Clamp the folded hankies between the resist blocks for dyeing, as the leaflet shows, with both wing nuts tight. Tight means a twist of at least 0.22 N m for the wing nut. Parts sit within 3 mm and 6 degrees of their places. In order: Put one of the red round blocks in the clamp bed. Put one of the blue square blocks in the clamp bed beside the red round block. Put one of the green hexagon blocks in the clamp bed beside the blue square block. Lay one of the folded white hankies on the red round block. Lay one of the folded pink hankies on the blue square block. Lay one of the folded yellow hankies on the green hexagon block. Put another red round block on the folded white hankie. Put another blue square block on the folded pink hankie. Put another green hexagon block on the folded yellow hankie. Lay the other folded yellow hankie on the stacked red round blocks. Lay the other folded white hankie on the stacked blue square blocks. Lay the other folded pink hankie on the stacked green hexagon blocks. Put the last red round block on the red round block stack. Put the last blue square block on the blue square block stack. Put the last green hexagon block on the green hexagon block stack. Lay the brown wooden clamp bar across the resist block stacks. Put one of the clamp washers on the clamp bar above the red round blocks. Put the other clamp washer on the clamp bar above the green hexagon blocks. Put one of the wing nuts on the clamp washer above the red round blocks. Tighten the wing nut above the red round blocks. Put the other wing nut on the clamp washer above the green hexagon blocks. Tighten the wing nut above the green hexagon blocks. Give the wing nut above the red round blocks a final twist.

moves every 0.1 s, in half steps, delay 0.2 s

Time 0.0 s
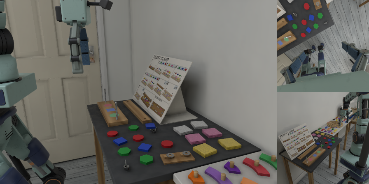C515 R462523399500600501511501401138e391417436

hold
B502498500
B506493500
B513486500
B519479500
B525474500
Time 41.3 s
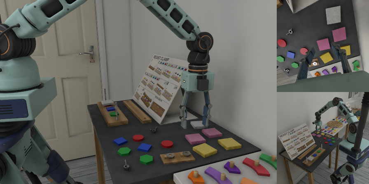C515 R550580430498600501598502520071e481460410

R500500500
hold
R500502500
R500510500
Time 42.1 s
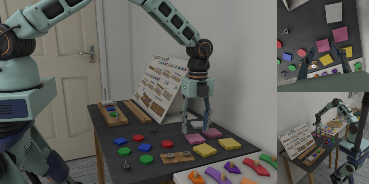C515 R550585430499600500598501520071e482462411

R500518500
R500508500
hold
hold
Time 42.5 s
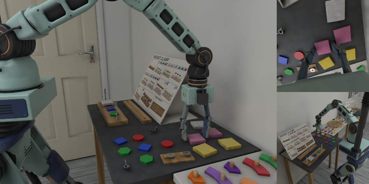C515 R550591429500600501598500520071e484465410

R500500500500500500479
hold
hold
hold
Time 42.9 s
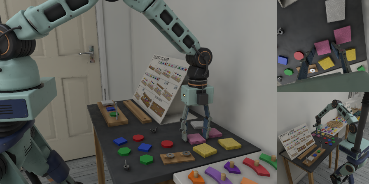C515 R550591429500600501598500520067e484466410

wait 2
R500498500500500500493
R500488500500500500504
R497474502
R480462517
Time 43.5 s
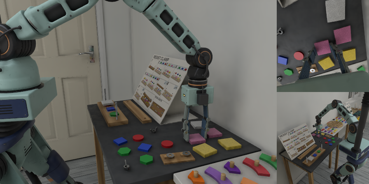C515 R550591429500600501598500520055e484465410

R461456534500498500500
R438466554
R423480567498496501500
R416492572
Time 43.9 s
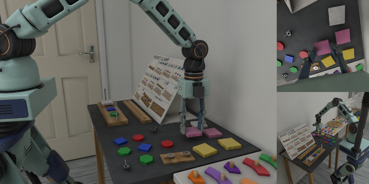C515 R546584433500600501598500521055e480458412

R416494572501496502500
R415494570501496502500
R416492572501496502500
R416492572501496502500
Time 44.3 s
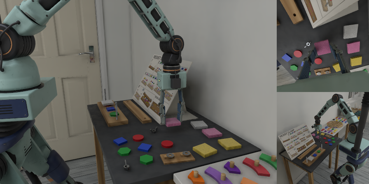C515 R528581448500600500597499523055e473447420

R415494573500496503500
R415494573498496501500
R416494572500496500500
R417494569501496502500
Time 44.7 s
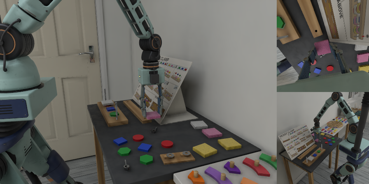C515 R510579463500600501597500526055e466440429

R416494572501496502500
R416492572501496502500
R415492573500496500500
R416494572500496500500
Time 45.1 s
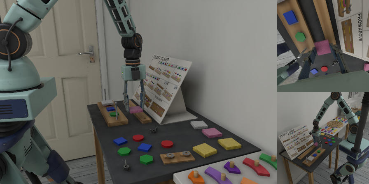C515 R491578478500600500596500529055e458435440

R416496572501496502500
R423498567501496502500
R433502557
R453508540501498502500
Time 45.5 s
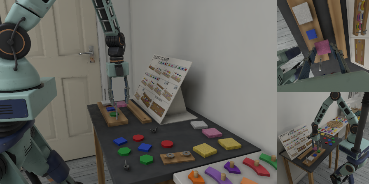C515 R473576494500600500595499531055e450433450

R474512522501498502500
R490510507
hold
R500500500500500500500
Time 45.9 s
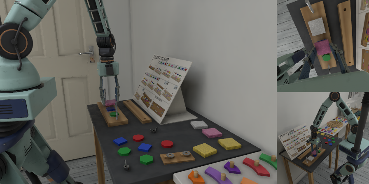C515 R462578503500600500594500533055e446434457

hold
R501502502
R503510500
R503520500
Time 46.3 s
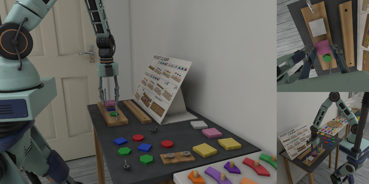C515 R462578503500600500594500533055e446434457

R501524502
R500524500
R500516500
R500506500499500498515
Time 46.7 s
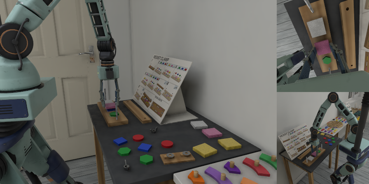C515 R462583503500600500594500533055e448437460

R500504500499500498510
R500504500500500500500
hold
R499496498
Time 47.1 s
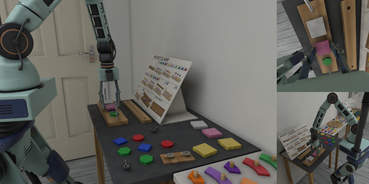C515 R462584503500600500594500533065e448438461

R500486500
R505474496500500500505
R526464481
R550462463500502500500e504478455
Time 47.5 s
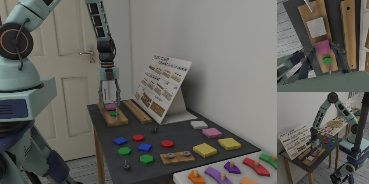C515 R462582503500600500594500533066e448437460

R572470446
R583480438500502500500
R590486433500502500500
R590488430500502500500
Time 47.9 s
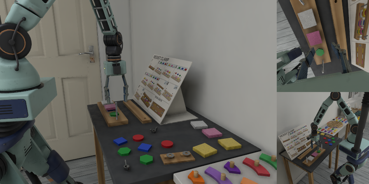C515 R474575494500600500595500532071e449433451

R589490432500504500500
R590488433
R590488433
R587488433497502500500
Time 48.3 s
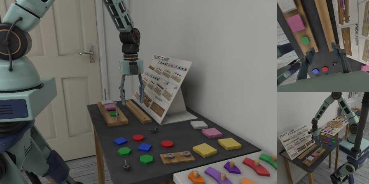C515 R494572480500600501595500530071e456434440

R589488432499504498500
R590488433
R588490434500502500500
R590488433499504498500
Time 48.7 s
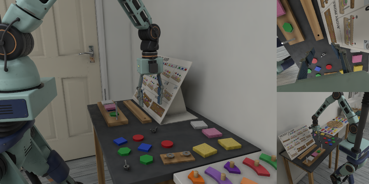C515 R513570465500600501596500528071e462437430

R592488432499504498500
R592488432
R590490433500502500500
R589488432
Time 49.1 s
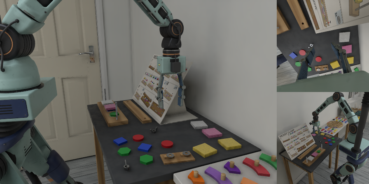C515 R533567451500600501596500527071e469442422

R590488433499504498500
R590488433
R588492434499502498500
R588496434499504498500
